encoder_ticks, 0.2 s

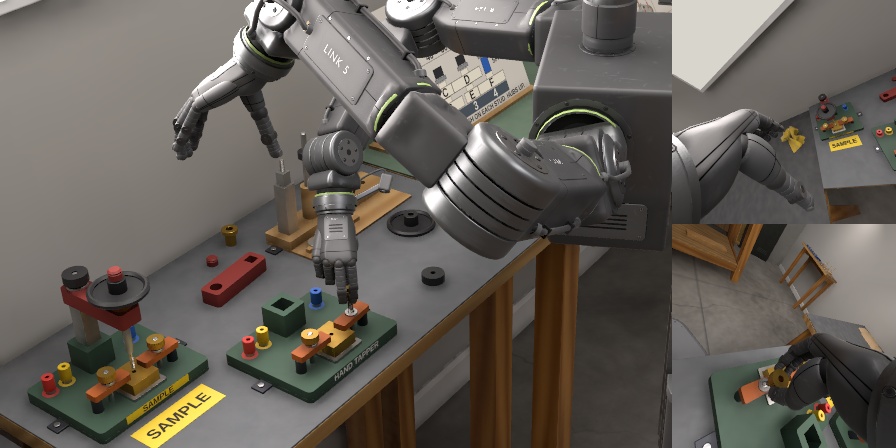R joints 89 27 -115 103 110 -35 -45, 408 19 91, 0 0 -100, -24 97 0, 19, tips 13 23 104, 20 55 106, 5 55 105, -9 35 47, -18 35 43. L joints 164 68 -129 113 101 -81 40, 441 311 472, 0 0 -100, -100 0 0, 81, tips 13 10 103, 18 -89 104, 3 -90 105, -11 -90 102, -24 -88 86. Torso joints 799. Base. Camera 3 1350 1010, 26 -83 -50, -96 -26 -7
3058,2353,745,3218,3301,1651,1542,19,13,23,104,20,55,106,5,55,105,-9,35,47,-18,35,43,3919,2818,575,3335,3194,1127,2503,81,13,10,103,18,-89,104,3,-90,105,-11,-90,102,-24,-88,86,799,0,0,2048

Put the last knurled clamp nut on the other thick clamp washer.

3055,2355,747,3217,3303,1653,1537,5,14,37,100,19,46,103,5,49,102,-9,36,47,-18,35,43,3920,2818,575,3335,3194,1127,2503,81,13,10,103,18,-89,104,3,-90,105,-11,-90,102,-24,-88,86,799,0,0,2048
